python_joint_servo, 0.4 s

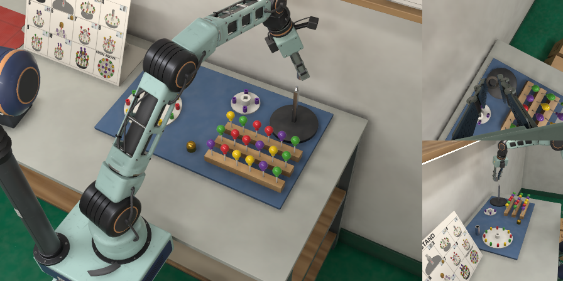R joints 13 36 2 69 -15 58 40, 677 -186 232, 25 -26 -93, -71 -71 0, 26. Torso joints 305. Base. Camera -441 -613 1421, 51 35 -78, 50 -87 -6
arm.servo_j([0.219, 0.635, 0.040, 1.196, -0.270, 1.020, 0.703])
arm.gripper.move(0.026)
torso.move(0.305)
base.move(0.000, 0.000, 0.000)

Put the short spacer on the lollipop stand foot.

arm.servo_j([0.223, 0.577, 0.034, 1.320, -0.273, 0.955, 0.713])
arm.gripper.move(0.020)
